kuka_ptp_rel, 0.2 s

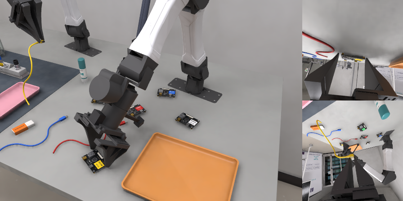R joints 18 10 79 70 45 -61, 380 -96 216, 2 75 -66, -100 4 1, 10. L joints 5 16 120 1 83 -8, 495 244 13, 65 -19 -73, 27 96 0, 75. Camera 781 602 531, -65 -45 -61, -57 82 0

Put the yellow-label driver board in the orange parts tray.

R: GRIP(0.0)
L: PTP_REL {A1 0.01, A2 0.08, A3 0.18, A4 -0.71, A5 0.04, A6 0.09}
L: GRIP(54.0)
